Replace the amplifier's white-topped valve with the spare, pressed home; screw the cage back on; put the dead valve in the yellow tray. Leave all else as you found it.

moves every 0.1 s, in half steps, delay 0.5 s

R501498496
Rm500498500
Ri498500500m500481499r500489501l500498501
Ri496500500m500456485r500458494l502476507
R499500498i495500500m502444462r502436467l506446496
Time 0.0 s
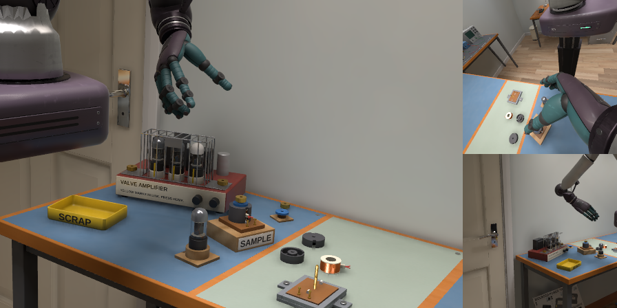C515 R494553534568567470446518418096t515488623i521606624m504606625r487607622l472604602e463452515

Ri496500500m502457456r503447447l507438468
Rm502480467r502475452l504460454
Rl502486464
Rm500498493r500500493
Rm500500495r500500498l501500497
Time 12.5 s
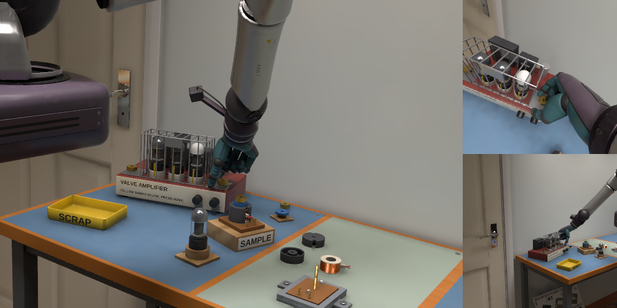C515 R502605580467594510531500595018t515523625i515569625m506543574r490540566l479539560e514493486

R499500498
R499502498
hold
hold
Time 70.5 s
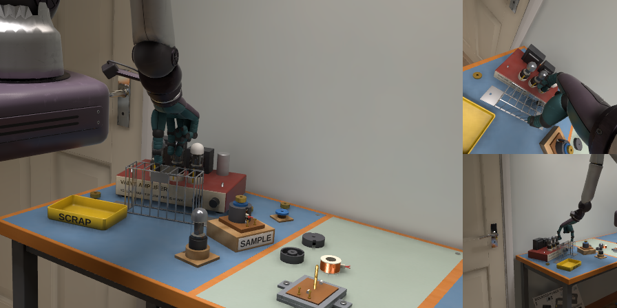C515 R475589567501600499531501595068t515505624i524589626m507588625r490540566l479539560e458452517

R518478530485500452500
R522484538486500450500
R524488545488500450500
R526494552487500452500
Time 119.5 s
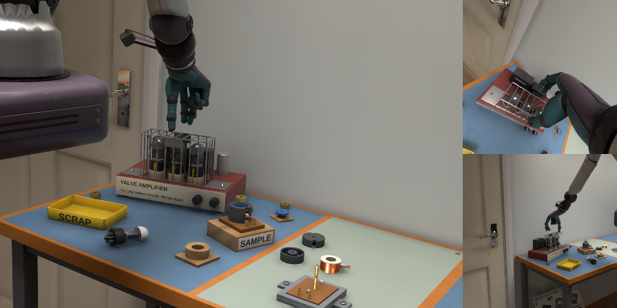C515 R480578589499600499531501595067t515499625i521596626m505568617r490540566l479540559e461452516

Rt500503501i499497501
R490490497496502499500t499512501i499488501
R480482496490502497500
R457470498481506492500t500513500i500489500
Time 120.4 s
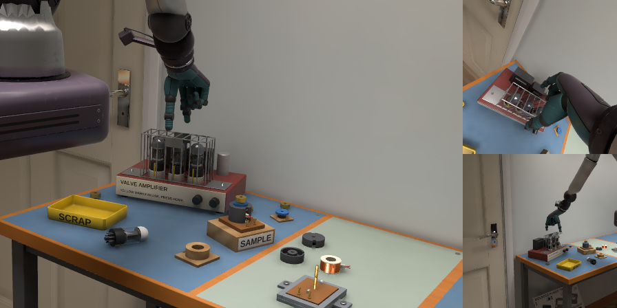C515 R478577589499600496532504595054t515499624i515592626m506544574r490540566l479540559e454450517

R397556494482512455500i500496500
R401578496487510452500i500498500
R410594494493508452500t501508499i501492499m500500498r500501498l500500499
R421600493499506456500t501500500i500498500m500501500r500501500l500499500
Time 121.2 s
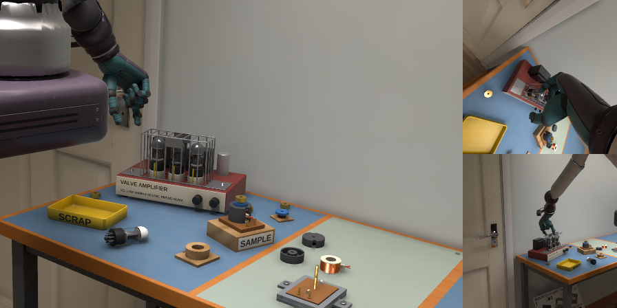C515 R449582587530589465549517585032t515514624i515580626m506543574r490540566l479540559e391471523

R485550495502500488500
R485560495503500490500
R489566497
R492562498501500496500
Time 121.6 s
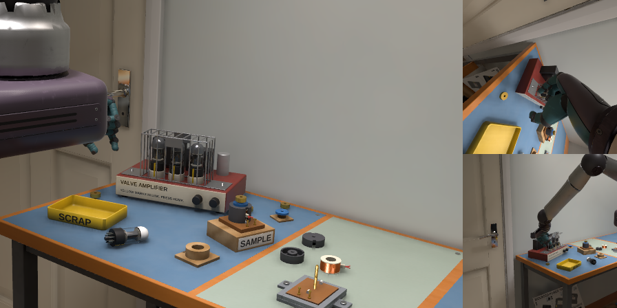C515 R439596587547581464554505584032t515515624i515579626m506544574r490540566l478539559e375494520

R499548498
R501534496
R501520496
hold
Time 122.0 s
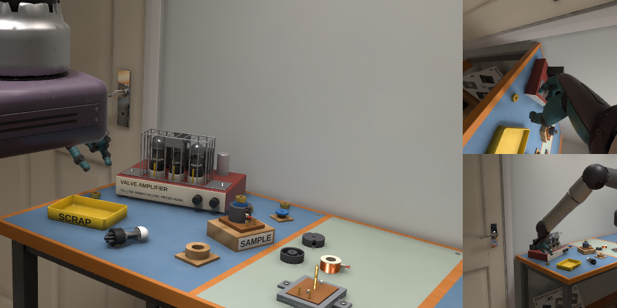C515 R436605587553577465554501584031t515515624i515579626m506543574r490540566l478539559e372505518

hold
R501500498
hold
hold
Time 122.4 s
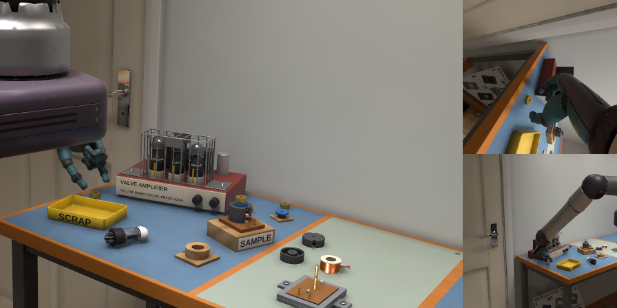C515 R436613587554577465554500584031t515515624i515579626m506543574r490540566l478539559e372511519

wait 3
R501508498t500505501i500495500
R501516498500502500500
R501520498t500505500i500495500
R501518498t500505500i500494500
Rt500505500i500494500
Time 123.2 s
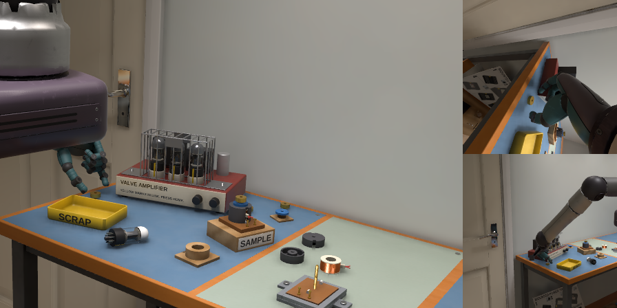C515 R436614587554577465554500584031t515515624i515579626m506543574r490540566l478539559e372512519

Ri500494500
Rt500504500i500494500
R499500498t500505500i500494500
Rt500505500i500494500
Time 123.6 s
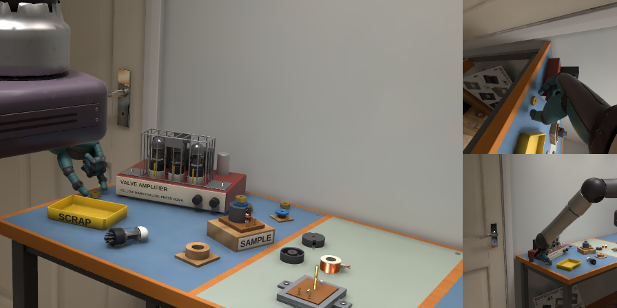C515 R436617587554577465555500583023t515520624i515574626m506543574r490540566l478539559e373514520

Rt499505500i500494500
R501498498t499505500i500494500
Rt500501499i500497499
Rt501506498i501493498r500500499
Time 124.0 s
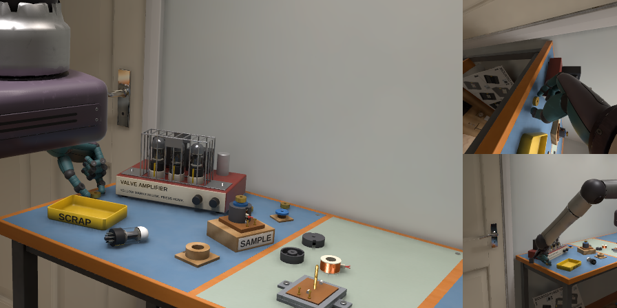C515 R436618587554577465555500583013t516526625i516565626m506543574r490540566l478539559e373515520

Rt502512496i502489496m500500497r500500497l501501498
Rt501516495i502486495l501501497
Rt501515496m500500497r500500497
Ri502486495m500500497r500500497l501501498
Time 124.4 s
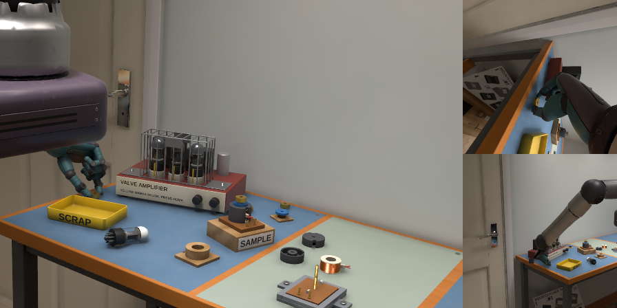C515 R435618587554577465555500583009t515529625i515562626m506543574r490540566l478539559e373515520

Rm500500497r500500497l501501498
R501490498m500500497r500500497l500500498
R501484498m500500497r500500497l500500498
R501478498
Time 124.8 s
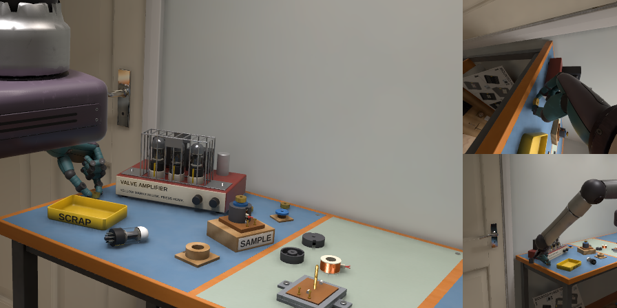C515 R436618587554577465555500583007t515530624i515560625m506544571r490540563l479540556e373515520

R501480496m500500497r500501497l500501498
R501484496
Rm500500497l500501498
hold
Rm500501498r500501499l500501499
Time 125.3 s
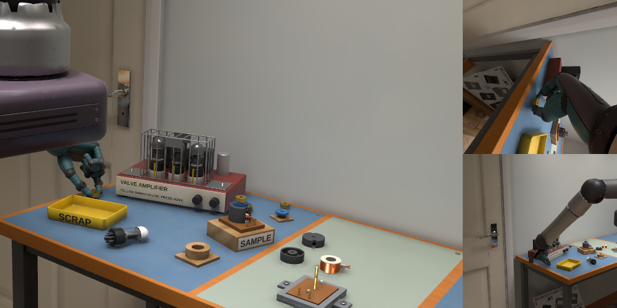C515 R436617587554577465555500583007t515530624i516560625m506544568r490540559l479540554e373513520

hold
hold
Rr499501499
hold
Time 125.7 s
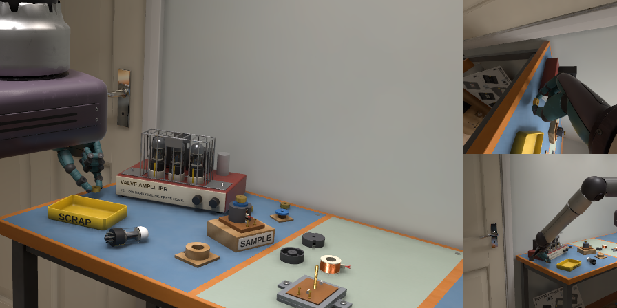C515 R436614587554577465555500583007t515530624i516560625m506544564r490541557l478541551e373512519

hold
R503494497499494502500
R504488493498488506500
R510478488495478511500
R513472485494470513500
R519464485494462515500
R520460487494456515500
R523456492494454513500
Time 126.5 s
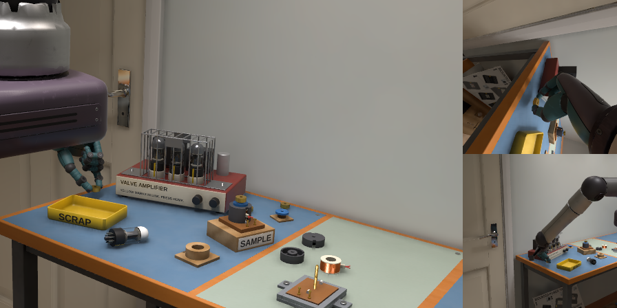C515 R436614587554577465554500584008t515530624i516560625m506545563r489543556l478542551e372511519

R528456498497452511500
R530454505500452506500
R534454510503452503500
R536454519507452498500
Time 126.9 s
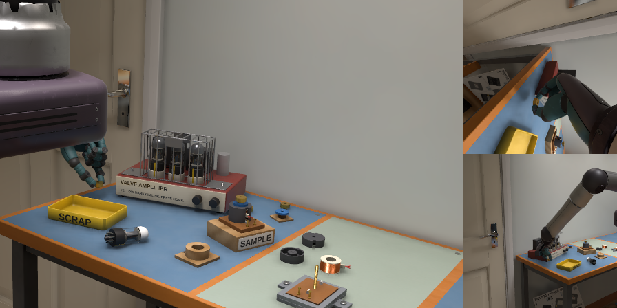C515 R438610585554580472538507592008t515530624i516560625m506545563r489543556l478542551e373500518

R538454526507454496500
R537458530511458493500
R533462529513464491500
R528472525511472491500
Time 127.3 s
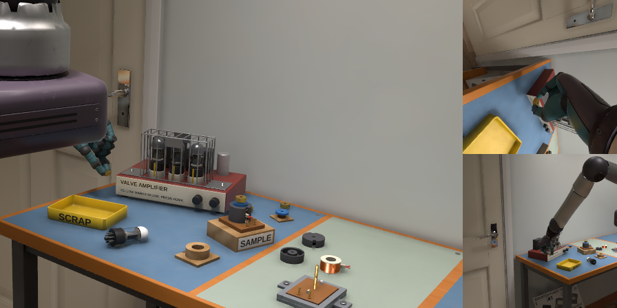C515 R443603586555582485511510599008t515530624i516560625m506545563r489543556l478542551e375491519

R521480521511478493500
R516492517508484494500
R512508514507488496500
R510532509506492495500
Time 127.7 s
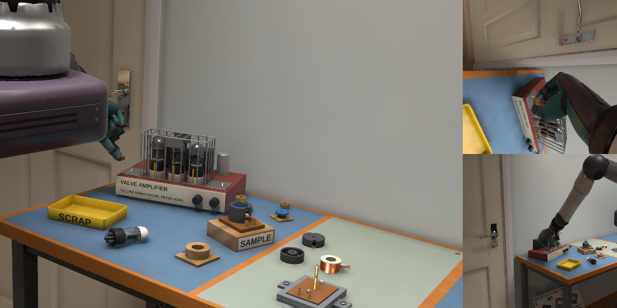C515 R449596591559581504486506599008t515530624i516560625m506545563r489543556l478542551e375493519

R507550504
R504552501502498499500
R501542498
R501526498
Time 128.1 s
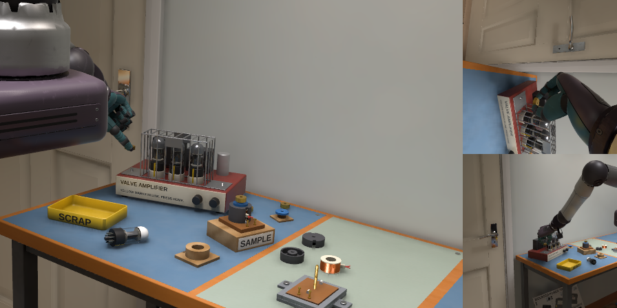C515 R453593596561578516473501596008t515530624i516560625m506545563r489543556l478542551e373500519

hold
hold
hold
hold
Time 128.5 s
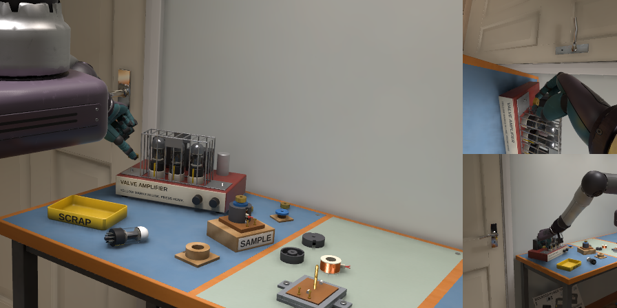C515 R453600597561577518471500596008t515530624i516560625m506545563r489543556l478542551e373510519

hold
hold
hold
hold
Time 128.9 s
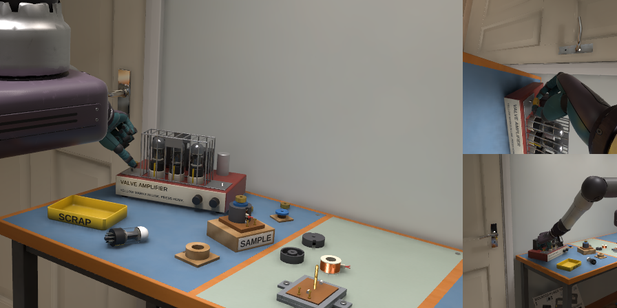C515 R453603597561577519471500596008t515530624i516560625m506545563r489543556l478542551e373512519

R499498496t502515496
R497498495
hold
R497500495
R499502498e495512494
R499504498e499514498
R501504498
R501504498
hold
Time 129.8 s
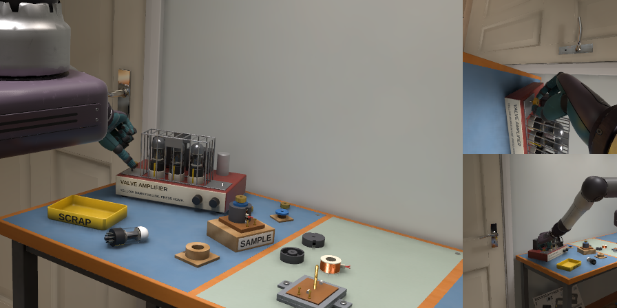C515 R453603596561577519471500596008t516530624i515560625m506545563r489543556l478542551e372512519

hold
hold
hold
hold
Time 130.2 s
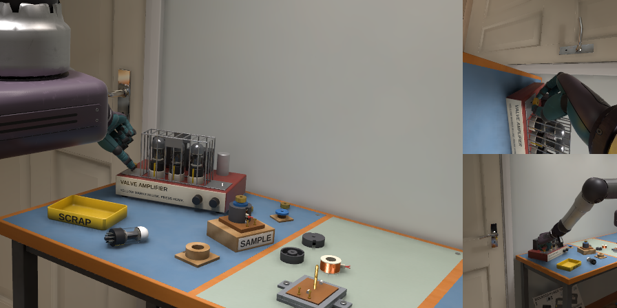C515 R453604596561577519471500596007t516530624i516560625m506545563r489543556l478542551e372514518

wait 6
R502500499500512500500
R502500501498526499500
R501500502498538499500
R501498502500542500500
R503498503501542498500t500514496
R503500503501542498500
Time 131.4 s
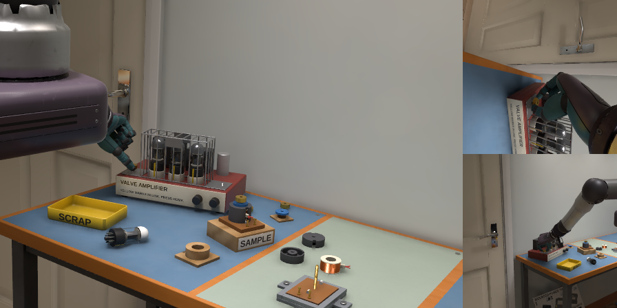C515 R453604596562577518472500596008t516530624i516560625m506545563r489543556l478542551e372514518

R503500503500544500500
R503500503500544500500
R503498503500544500500
R504498501500540500500
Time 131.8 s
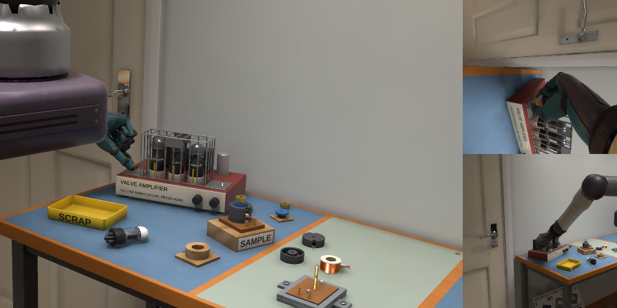C515 R453604597564577504494500600008t516530624i516560625m506545563r489543556l478542551e372510519

R504498499500528500500
R502498499500516500500
hold
hold
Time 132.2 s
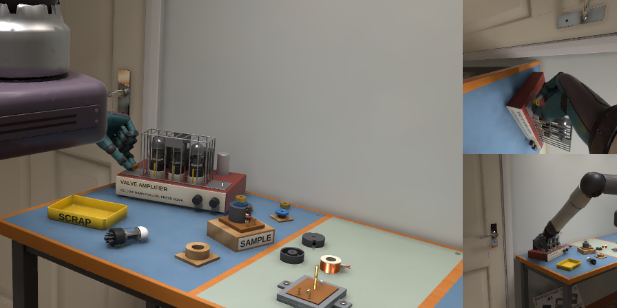C515 R453604597563577488519500598008t516530624i516560625m506545563r489543556l478542551e375508521

hold
hold
Rt500507498i501493498
Rt501500500i500499500
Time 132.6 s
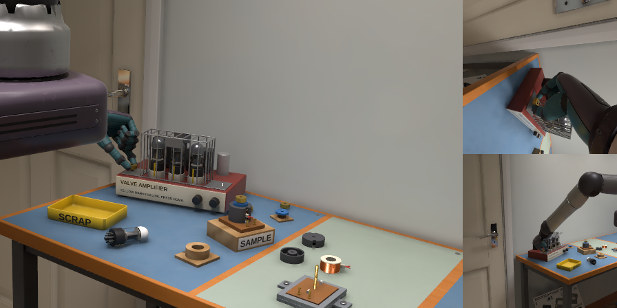C515 R453604597561577480531500595008t516530624i516560625m506545563r489543556l478542551e376508523

Rt500498500i500502500
Rt500496500i500504500
Rt500493500i500508500m500500502r500499502l500499501
Rt499493500i499509500m500501504r501497503l501498505
R501498498t499497500i499506500m500499504r500498506l500499503
Rm500500506r500499504l501498505
R493500494r500500503l501499504
R484502485t500501500i500499500m500501504r500500502
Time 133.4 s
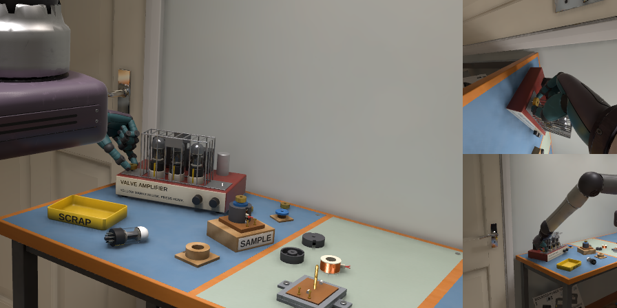C515 R453604597561576480531500595012t516527624i516564625m506545563r489543556l478542551e376508523

R485502479m500500502r500500502l501499502
R499500477m500500502r500500502l500500502
R518498476r500500502
R528498471m500500502r500500502
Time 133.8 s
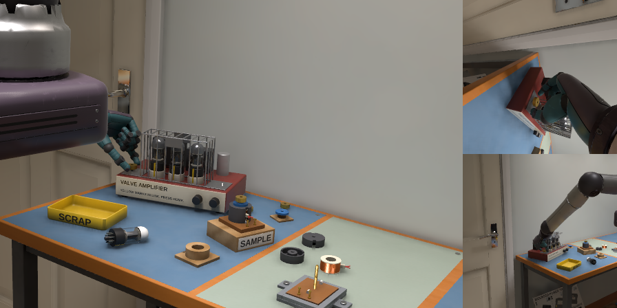C515 R454604597561576480531500595020t515522624i515571625m506544569r490540561l478540556e376508523

R528500462r500500502
R521500458i501494499m500499501
R505498462i501493499m500499501
R493498469i501492499
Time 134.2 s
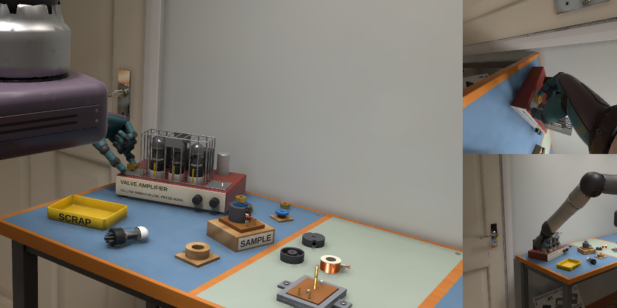C515 R452605595561577480531500595020t515523624i515573626m506545572r490540564l479539559e374508521

R480500484i501492499
R474500496
R469500512
R468500524i501499500
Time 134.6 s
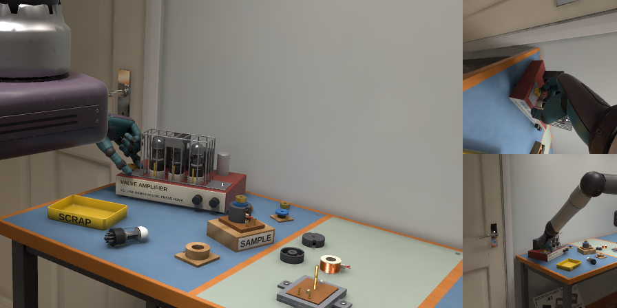C515 R456605589561576480531500595021t515523624i514574626m507544574r490540566l478539560e373508520

R472502531i501502501
R483502537i500506501
R497500532i500508502
R509498526i499511502
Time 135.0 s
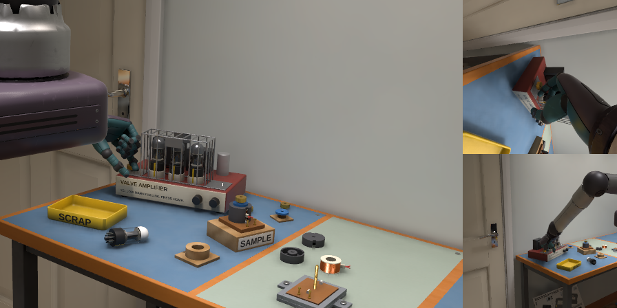C515 R453604587561576480531500595017t515523624i515566625m507544574r490540566l478539560e371507517

R521498513i499513502
R532498499i498515502
R542498485i497517503
R544500471i497512501
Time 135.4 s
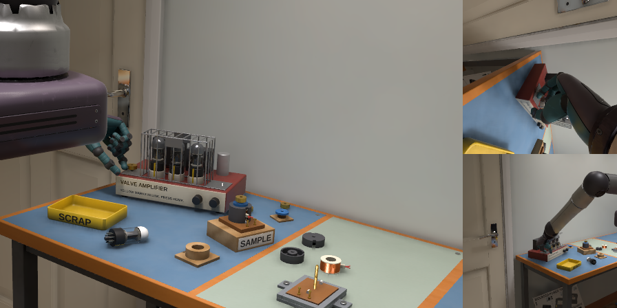C515 R449605592561577480531500595014t515523624i516561623m507544574r490540566l478539560e372508519

R534498464i498503500
R517498463i500498500
R505498468i501493500
R493498473i501492500
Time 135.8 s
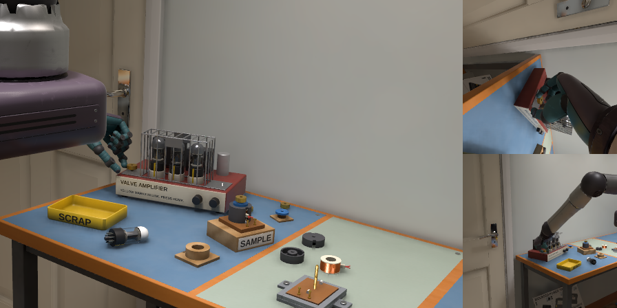C515 R450605594561577480530500595019t515523624i516572625m507544574r490540566l478539560e374508521

R484500485i501491499
R474500496i501491499
R468500509i502492499
R466500523i502494499
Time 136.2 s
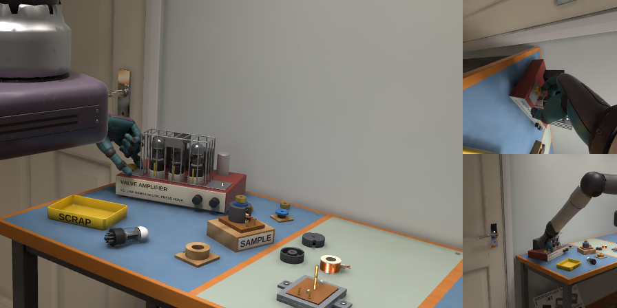C515 R456605589561577480531500595023t515523624i514579626m507544574r490540566l478539560e373508520

R469502533
R480502538i501503501
R494502534i500507502
R508500528i499510502
